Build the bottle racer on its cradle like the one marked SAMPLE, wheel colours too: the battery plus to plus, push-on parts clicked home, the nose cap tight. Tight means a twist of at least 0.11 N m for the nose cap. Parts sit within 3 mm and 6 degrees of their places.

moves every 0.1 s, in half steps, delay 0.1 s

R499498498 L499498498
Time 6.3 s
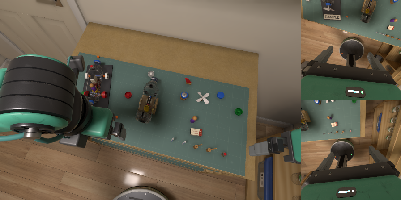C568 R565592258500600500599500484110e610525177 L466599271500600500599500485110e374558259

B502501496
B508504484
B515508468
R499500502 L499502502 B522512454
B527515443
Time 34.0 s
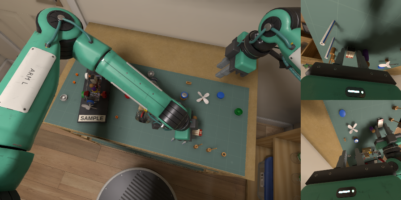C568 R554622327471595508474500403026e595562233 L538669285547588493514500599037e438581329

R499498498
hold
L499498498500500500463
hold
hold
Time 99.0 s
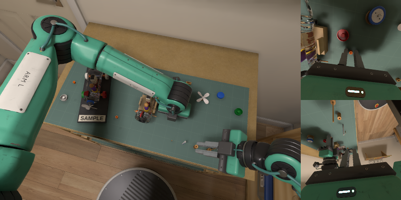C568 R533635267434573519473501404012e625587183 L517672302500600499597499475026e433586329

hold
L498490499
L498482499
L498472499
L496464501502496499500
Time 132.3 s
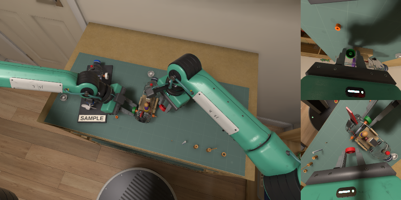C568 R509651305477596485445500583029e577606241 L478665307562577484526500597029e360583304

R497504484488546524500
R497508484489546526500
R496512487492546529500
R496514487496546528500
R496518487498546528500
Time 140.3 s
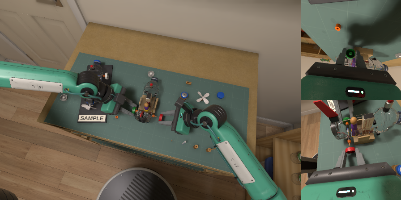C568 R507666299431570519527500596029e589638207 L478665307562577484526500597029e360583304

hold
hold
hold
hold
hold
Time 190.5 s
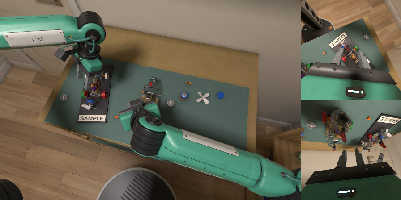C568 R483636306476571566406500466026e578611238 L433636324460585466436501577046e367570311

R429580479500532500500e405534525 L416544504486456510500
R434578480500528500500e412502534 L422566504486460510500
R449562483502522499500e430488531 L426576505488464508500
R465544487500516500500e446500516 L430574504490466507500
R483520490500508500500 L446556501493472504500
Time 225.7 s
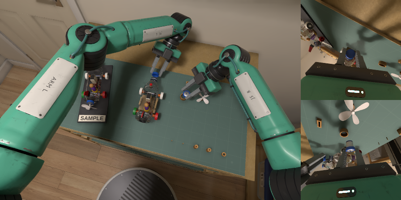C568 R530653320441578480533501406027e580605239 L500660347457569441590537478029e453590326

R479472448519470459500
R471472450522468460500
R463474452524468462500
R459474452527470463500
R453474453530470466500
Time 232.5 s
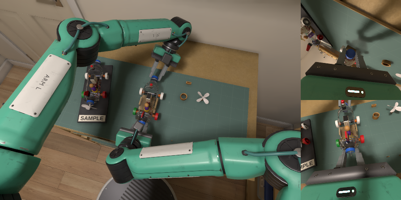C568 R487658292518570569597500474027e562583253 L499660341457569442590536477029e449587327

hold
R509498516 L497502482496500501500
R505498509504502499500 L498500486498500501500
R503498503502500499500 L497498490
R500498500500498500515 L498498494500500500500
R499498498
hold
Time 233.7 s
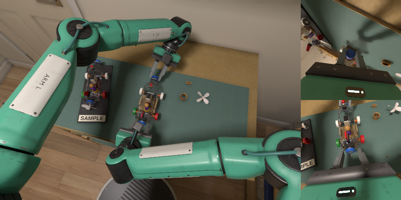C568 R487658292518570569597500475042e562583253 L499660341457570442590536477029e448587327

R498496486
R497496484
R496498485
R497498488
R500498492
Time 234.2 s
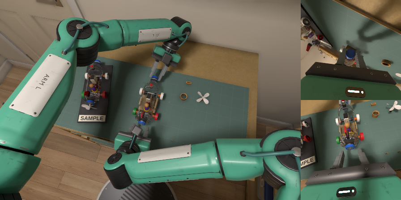C568 R486658289518570569597500475042e561584253 L499660341457570442590536477029e448587327

hold
hold
R501498498500500500468
hold
hold
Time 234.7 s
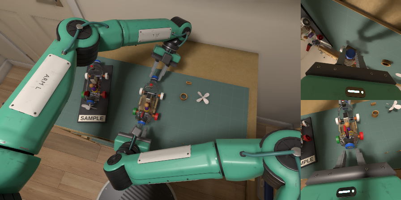C568 R486658288518570569597500475019e561584253 L499660341457570442590536477029e448587327

hold
hold
R500498500
R501498502
R501498504
R503498503
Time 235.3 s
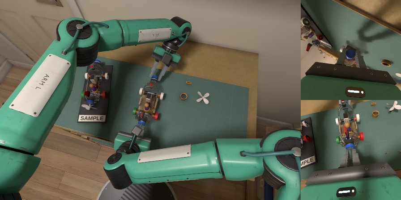C568 R486658289518570569597500475010e561583253 L499660341457570442590536477029e448587327

R502498501
hold
hold
R503498503 L498498492
R504498507502502499500 L497500488
R506496513504502499500 L496502485499500502500
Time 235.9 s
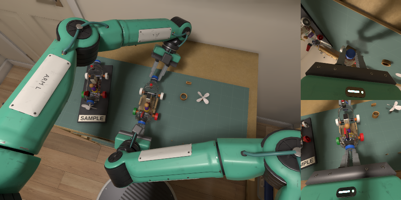C568 R487658290518570569597500475010e561583253 L499660341457570442590536477029e448587327

R507498517504502499500 L496502480497500503500
R510498520506502498500 L495504476494500502500
R514498525 L496504472
R515496529506504498500 L495506468492500502500
R516496533508504498500 L494506466
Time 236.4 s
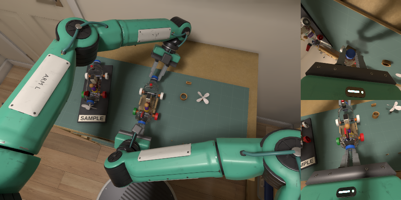C568 R486658290518570569597500475010e561583253 L499660341458570442590536478029e448587327

R515498531
hold
hold
hold
R511498522506502498500 L497502476494500502500
R508498514504502499500 L497500482496500501500
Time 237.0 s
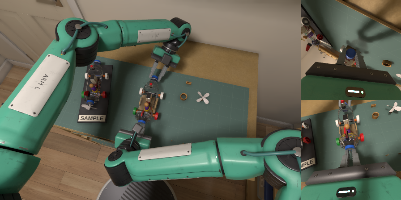C568 R487658291519570569597500474010e561583253 L499660341457570442590537477029e448587327

R504500507502500499500 L499498488498500501500
R501500502500500500500 L498496492500500500500
R499500496 L498496494
R500500494502500501534
hold
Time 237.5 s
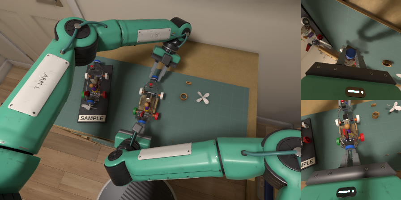C568 R487658290519571568597499474010e561583253 L499660341457570443590536477029e447587327

R501498496
hold
hold
R500498500
R501500504
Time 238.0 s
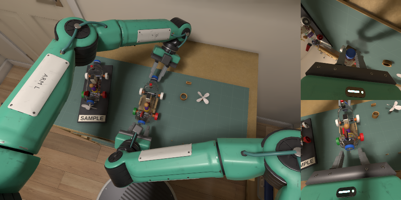C568 R487658290518570569597500475044e561583253 L499660341457570443590536477029e447587327

R501500504
R503500503
hold
hold
R499498498500500500460
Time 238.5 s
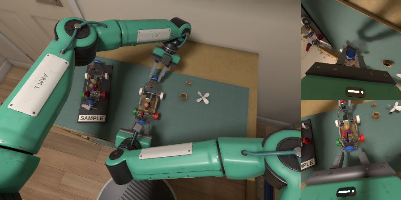C568 R487659291518570569597500475044e561583253 L499660341457570443590536477029e447587327

R499498498500500500460
R499498496500500500460
hold
hold
hold
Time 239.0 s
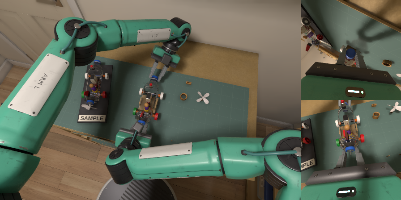C568 R487659292518570569597500474027e561583253 L499660341457570443590536477029e447587327

hold
hold
L500496494
hold
hold
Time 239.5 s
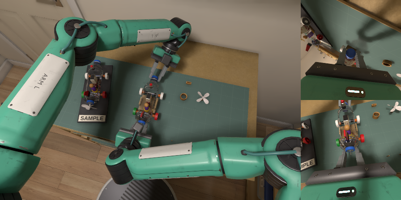C568 R487659292518570569597500474027e561583253 L499660341457570443590536477029e447587327

hold
L501496496496500487500
L503496495492500471500e468498505
Re508504498 L500498494487498454500
L502498493483500442500
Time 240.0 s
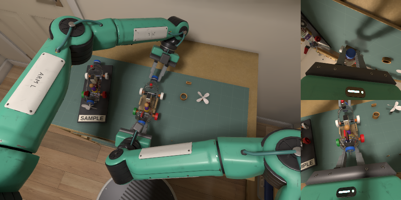C568 R487659292518570569597500474027e561583253 L499660341462572442593530477029e443586328

L502498493481500435500
L502496493481500435500
L502496493481500435500e440536494
L504496493481502435500
L502496493481502435500
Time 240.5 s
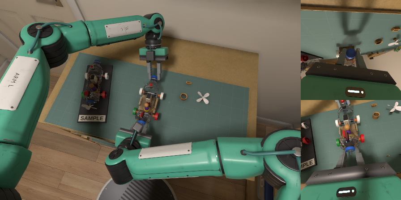C568 R487659292518570569597500474027e562583253 L500659340509570430591466478029e421592329

L502496493482502437500
L501498496485502448500
L500498494489502462500e494548485
L500498494494500479500
hold
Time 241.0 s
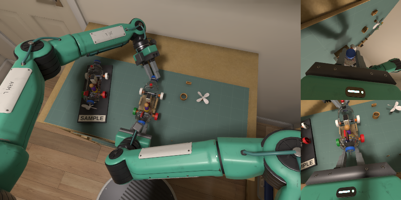C568 R487659292518570569597500474027e562583253 L501659340539547421562423485029e411604325

L501498496500502500500
hold
hold
hold
hold
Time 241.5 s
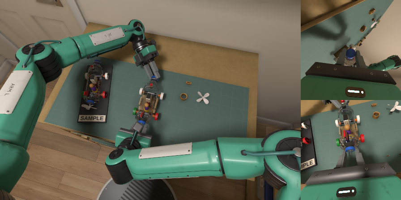C568 R487659292518570569597500474027e562583253 L501659340541545421560421486029e411605324

L498498494500500500515
hold
hold
hold
L501498498501500504500
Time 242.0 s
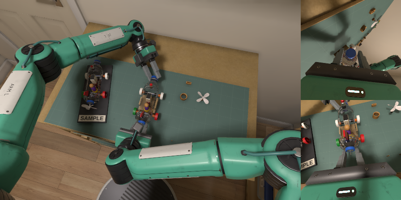C568 R487659292518570569597500474027e562583253 L500659340541545421560421486044e411605324

L501498498511494518500
L499500498522488531500
L499500498529486544500
L500500500536484552500
L500500500544486558500
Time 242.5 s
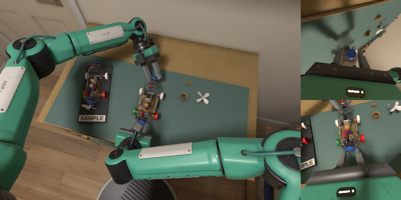C568 R487659292518570569597500474027e562583253 L500660340536560429573434482044e408599326

L498500501549488563500
L497500503554492565500e561438518
L497498503555496567500
L497496503555502569500
L495496504555508569500
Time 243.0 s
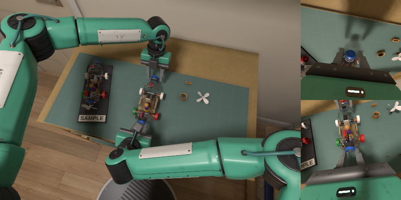C568 R487659292518570569597500474027e562583253 L500660341490595471597502475044e419583330

L497494503553514568500e629470492
L496494501550516567500
L498492501543518563500
L499492498535520556500
L499494498529520550500
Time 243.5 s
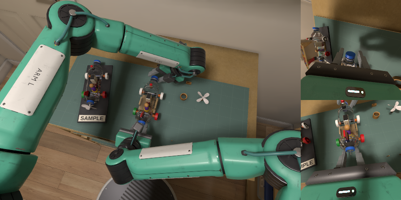C568 R487659292518570569597500475027e562583253 L499660343435573519571568482044e452576327

L499496498522518541500
L501496498513510523500
hold
hold
L499498496500500500500
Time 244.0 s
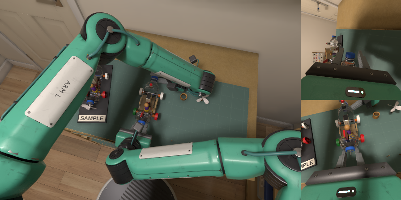C568 R487659292518570569597500475027e561583253 L499659343420546539546588488044e466579322

hold
hold
hold
hold
hold
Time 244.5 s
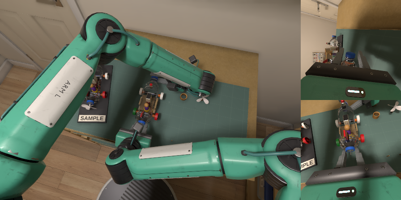C568 R487659292518570569597500474027e561583253 L499659343420546539546588488044e466579322

hold
hold
hold
hold
hold
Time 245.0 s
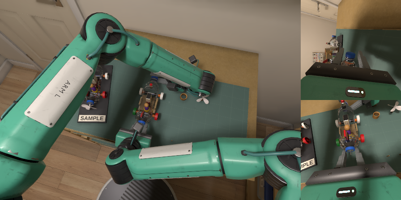C568 R487659292518570569597500474027e561583253 L499659343420546539546588488044e466579322

hold
hold
hold
hold
L499498498500500500494
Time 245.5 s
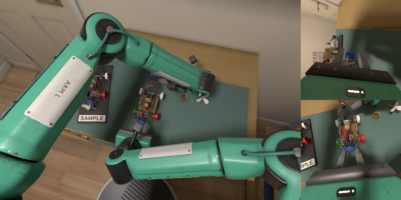C568 R487659292518570569597500474027e561583253 L499659343420546539546588488044e466579322

L498498499
L498498499500500500495
L499498498500500500495
L501498496500500500495
L501498496500500500495
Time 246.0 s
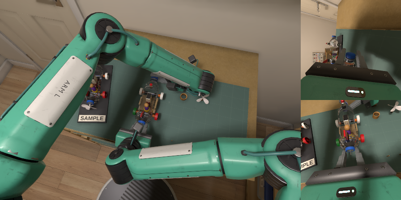C568 R487659292518570569597500474027e561583253 L499659343420547539546588488033e466579322

L499498496500500500495
hold
L501496496500500500495
L501498496499500498500
L501498496497500488504
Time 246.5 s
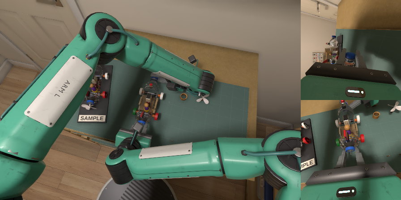C568 R487659292518570569597500474027e561583253 L499659343420547539546588488030e466579322

L499498496493500475500
L501500496490500457500
L501500496486500444500
L501500496484500438500
L503500495484500438500
